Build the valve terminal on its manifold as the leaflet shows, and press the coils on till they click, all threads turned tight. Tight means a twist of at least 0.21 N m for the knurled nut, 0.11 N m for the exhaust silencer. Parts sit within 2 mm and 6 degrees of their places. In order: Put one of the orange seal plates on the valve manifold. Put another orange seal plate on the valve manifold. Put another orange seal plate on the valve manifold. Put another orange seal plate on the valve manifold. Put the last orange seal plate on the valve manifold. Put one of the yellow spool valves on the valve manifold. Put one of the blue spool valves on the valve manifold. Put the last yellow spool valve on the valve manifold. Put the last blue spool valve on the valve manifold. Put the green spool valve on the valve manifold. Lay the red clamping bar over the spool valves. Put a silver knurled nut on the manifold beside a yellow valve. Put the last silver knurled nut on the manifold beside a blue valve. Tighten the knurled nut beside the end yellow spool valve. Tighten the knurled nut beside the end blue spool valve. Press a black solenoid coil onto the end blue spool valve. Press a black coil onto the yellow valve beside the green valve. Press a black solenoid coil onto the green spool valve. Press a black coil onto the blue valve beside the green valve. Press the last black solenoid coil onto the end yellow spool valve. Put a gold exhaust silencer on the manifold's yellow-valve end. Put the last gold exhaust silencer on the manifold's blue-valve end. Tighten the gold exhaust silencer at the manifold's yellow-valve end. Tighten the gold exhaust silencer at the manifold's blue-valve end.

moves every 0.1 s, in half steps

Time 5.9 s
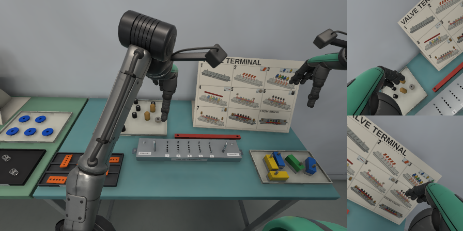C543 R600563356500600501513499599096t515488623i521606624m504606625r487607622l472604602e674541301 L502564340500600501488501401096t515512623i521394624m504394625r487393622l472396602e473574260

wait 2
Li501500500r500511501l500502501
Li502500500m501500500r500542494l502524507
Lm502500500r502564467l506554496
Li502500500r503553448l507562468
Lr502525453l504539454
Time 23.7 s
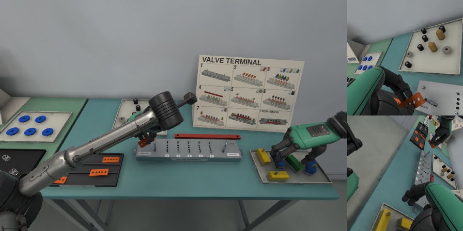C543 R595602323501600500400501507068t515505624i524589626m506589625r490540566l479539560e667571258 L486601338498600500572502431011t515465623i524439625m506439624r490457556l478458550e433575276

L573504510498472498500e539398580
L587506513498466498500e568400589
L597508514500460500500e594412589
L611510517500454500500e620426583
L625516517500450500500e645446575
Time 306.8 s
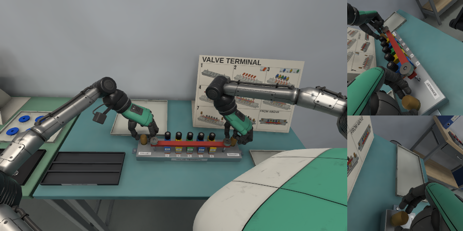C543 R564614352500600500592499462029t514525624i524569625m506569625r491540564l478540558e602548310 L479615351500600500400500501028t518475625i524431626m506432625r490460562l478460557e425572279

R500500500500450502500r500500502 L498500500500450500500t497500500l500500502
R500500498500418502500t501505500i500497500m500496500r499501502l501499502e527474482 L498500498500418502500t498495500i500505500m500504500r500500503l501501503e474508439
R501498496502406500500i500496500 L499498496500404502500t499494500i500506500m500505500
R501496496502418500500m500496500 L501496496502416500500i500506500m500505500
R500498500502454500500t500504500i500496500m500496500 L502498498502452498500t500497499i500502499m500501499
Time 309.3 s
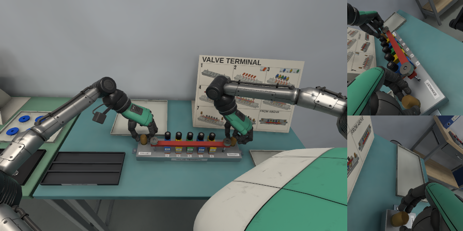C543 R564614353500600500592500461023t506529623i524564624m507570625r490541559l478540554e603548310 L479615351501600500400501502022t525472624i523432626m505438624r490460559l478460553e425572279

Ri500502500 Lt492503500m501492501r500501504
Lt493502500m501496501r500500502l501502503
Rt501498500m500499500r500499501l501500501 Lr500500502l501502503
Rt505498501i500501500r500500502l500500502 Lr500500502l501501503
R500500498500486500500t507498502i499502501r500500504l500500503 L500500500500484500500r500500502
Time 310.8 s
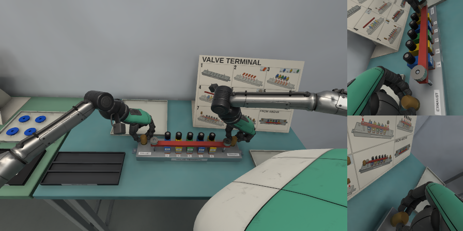C543 R563614352500600500600500509016t512531623i524562625m506564625r490540563l479539557e609544307 L479615351499600500411500454018t517470624i523436625m506438625r490460565l479461559e419574267

R500498502498600500500t506531487i498487495m499485493r500500497l501501497 L500500502498600498500t502470487i498516494m499514493
R502498498498588500500t509529489 L502498500500588498500t500471488i498518494m500514494r500500497l501500497e532484564
R503498496498550500500t512526490i497490496r500500497l500500498 L504498499500552498500t496472489r500500497
R499496494500516500500t510516495i498495498m499490496r500500499 Lt495483494i499511496m500506497r500500499l500500499
Rt504503500i500501501m499498500r500500501l500500501 L501496494t496497499i500502500m499499500r500500501l500500501
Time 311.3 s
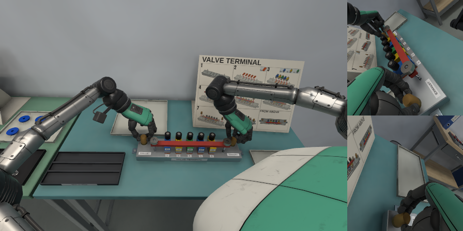C543 R564615353501600500592499461014t504533622i524558623m507566625r490540560l479539554e603548311 L479615352501600500400501502014t525468623i524436625m505442624r491460561l479461555e425572279

Rt503499500i500503500m499501500 Lt496501500i500499500m499497500r500500502
Rt503498500i500503500m500501500 Lt496501500i500498500m500496500
Rt502498500i500502500m500502500 Lt497502500i500498500m500496500l500500501
Rt501498500i500502500m500503500 Lt498502500i500497500m500496500
R500500500t503493501i500506501m500505500r500500501l500500501 Lt497505500i500495500m500492501r500500501l500500501
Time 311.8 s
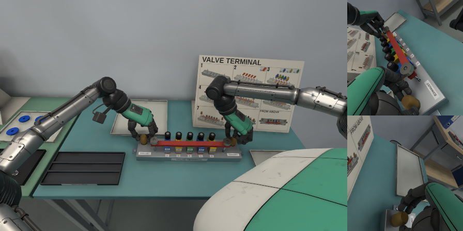C543 R564614352500600500592500461021t507530623i525563624m506568625r490540562l479540556e603548310 L479615351501600500400501502021t522472624i524433626m505437624r491460563l479461557e425571279

Rt505493501i499508501m500503500r500500502l500500502 Lt494507501i500496500m501493501r500500502l500500502
Rt506495501m500501500 Lt494505501
Rt505498501i499503500r500500502l500500502 Lm501498501
Rr500500502 Lt498500500m501499500r499500501l500500501
Lm501499500
Rr500500502l500500501
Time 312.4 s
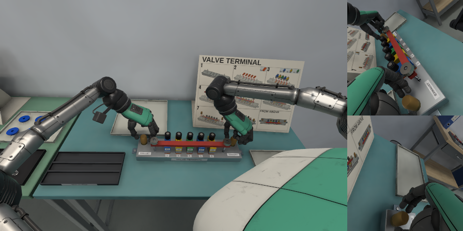C543 R564614352500600500592500461032t514523624i524571625m506571625r491540566l478539559e603548310 L479615351501600500400501502033t516477624i524429626m506429625r490460566l479461559e425571279

Rt501500500
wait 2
R500480500t500496500i500504500m500504500 L500482500t499503500i500496500m500496500
R500460498500494500500 L498462498502494500500
R506440489500470500500i500503500 L494440489502470502500i500497500
R514430478500446500500e533448461 L488430478500446502500t500502500
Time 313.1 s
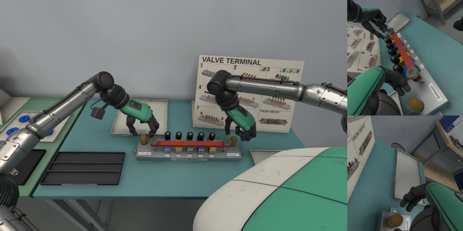C543 R564608352500600499595499469039t515520624i524574625m506574625r491540566l478539559e604545308 L479608351500600500400500493039t515480624i524426626m506426625r490460566l479461560e424570276

R519426473502436502500e538432444 L483426471500436500500t500501500
R519434471502438500500e542440442 L483434471500438500500
R517454474500450500500e542464458 L484454475500450500500
R513474482500464500500e537482474 L489474482500462500500
R508490491500480500500 L493490491500480500500
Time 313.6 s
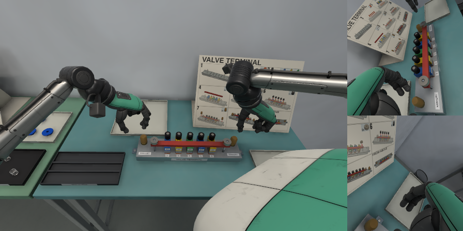C543 R568594345500600500599500517040t515519624i524574625m506575625r491540566l478539559e615533297 L475594344501600501415501448040t515481624i524426626m506425625r490460566l479461560e418572263

R503496496
hold
hold
L500498498
hold
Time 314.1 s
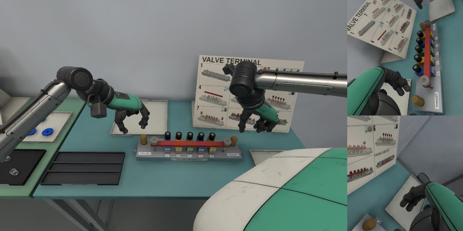C543 R569593345500600500598500520040t515519624i524574625m506575625r491540566l478539559e616533296 L474594344500600500416501445040t515481624i524426626m506425625r490460566l479461560e418573262

hold
hold
hold
hold
hold
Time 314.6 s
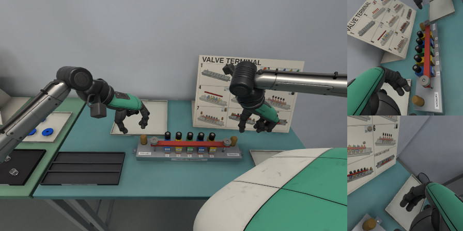C543 R569593345500600500598500520040t515519624i524574625m506575625r491540566l478539559e616533296 L474594344500600500416501445040t515481624i524426626m506425625r490460566l479461560e418573262

hold
hold
hold
hold
hold
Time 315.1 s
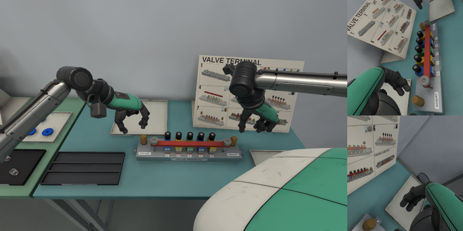C543 R569593345500600500598500520040t515519624i524574625m506575625r491540566l478539559e616533296 L474594344500600500416501445040t515481624i524426626m506425625r490460566l479461560e418573262

done
